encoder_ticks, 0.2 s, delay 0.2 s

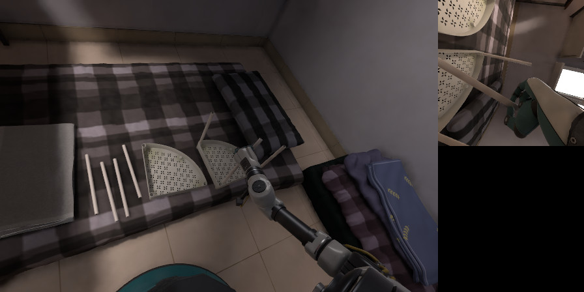R joints -3 42 86 -69 -27 58, 449 -535 369, 29 -81 -50, 95 31 4, 1, tips 17 35 105, 19 57 107, 7 44 63, -10 41 58, -20 38 54. Torso joints 12. Base. Head -36 35. Camera 299 -56 1021, 29 -48 -83, -51 -81 29
2010,2529,3029,1259,1739,2705,1,17,35,105,19,57,107,7,44,63,-10,41,58,-20,38,54,12,0,0,2048,1634,2442

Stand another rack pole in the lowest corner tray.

2046,2497,2975,1202,1770,2741,0,19,50,96,22,41,97,7,44,63,-10,41,58,-19,38,55,13,0,0,2048,1635,2442
